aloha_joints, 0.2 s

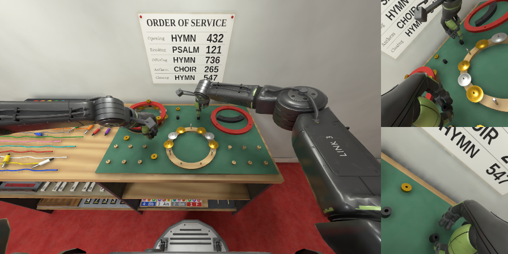R joints 94 11 -107 64 66 -59 70, 657 -43 63, 0 1 -100, 100 -8 0, 28, tips 15 25 125, 24 68 125, 6 68 125, -10 40 66, -21 39 59. L joints 112 54 -115 125 63 -57 64, 454 165 107, -1 1 -100, -95 30 1, 9, tips 15 -33 124, 24 -56 125, 6 -60 125, -10 -41 58, -21 -41 52. Torso joints 344. Base. Head 0 46. Camera 104 2 514, 70 0 -72, 0 -100 0
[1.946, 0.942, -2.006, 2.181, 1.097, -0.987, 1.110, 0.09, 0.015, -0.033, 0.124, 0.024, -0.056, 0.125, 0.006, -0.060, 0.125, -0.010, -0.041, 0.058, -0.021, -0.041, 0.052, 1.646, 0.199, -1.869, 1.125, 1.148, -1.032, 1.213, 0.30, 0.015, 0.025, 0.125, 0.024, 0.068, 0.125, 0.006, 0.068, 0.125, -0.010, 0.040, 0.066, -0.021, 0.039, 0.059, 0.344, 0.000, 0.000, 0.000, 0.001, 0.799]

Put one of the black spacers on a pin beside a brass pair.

[1.925, 0.816, -1.963, 2.257, 1.022, -1.177, 1.453, 0.00, 0.016, -0.040, 0.122, 0.023, -0.053, 0.124, 0.006, -0.056, 0.124, -0.011, -0.042, 0.057, -0.021, -0.042, 0.051, 1.645, 0.199, -1.869, 1.125, 1.147, -1.032, 1.214, 0.30, 0.015, 0.025, 0.124, 0.023, 0.068, 0.125, 0.006, 0.068, 0.125, -0.010, 0.041, 0.065, -0.021, 0.039, 0.060, 0.344, 0.000, 0.000, 0.000, 0.001, 0.799]
